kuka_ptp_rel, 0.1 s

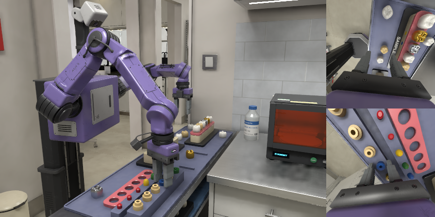R joints 145 -10 -19 104 40 -55 -71, 498 -318 57, 0 0 -100, -84 54 0, 36. L joints 130 70 61 119 -37 -113 -18, 428 289 138, 0 0 -100, 98 -18 0, 55. Torso joints 749. Base. Camera 716 -1052 445, -28 94 -21, 96 28 -1

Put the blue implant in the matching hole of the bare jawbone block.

R: PTP_REL {A1 -0.06, A2 0.03, A3 -0.01, A4 -0.08, A5 -0.01, A6 -0.03, A7 0.02}
L: PTP_REL {A1 -0.04, A2 -0.07, A3 0.00, A4 -0.06, A5 -0.01, A6 0.03, A7 -0.03}
